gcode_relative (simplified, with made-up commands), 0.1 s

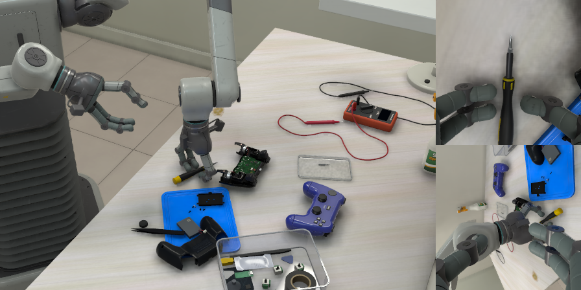R 496 273 966, 33 80 -50, -19 -46 -87, 47, tips 0 -33 146, 12 32 147, -12 32 147. L 498 416 749, 0 0 -100, 96 29 0, 24, tips 0 21 130, 12 -20 130, -12 -20 130. Camera 1587 58 1738, -74 28 -62, 35 94 1

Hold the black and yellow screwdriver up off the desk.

T1 G91 G1 X0.0 Y0.0 Z0.0 A0.0 B0.0 C0.0 S47.2
T2 G91 G1 X0.0 Y0.0 Z0.0 A0.0 B0.0 C0.0 S23.9
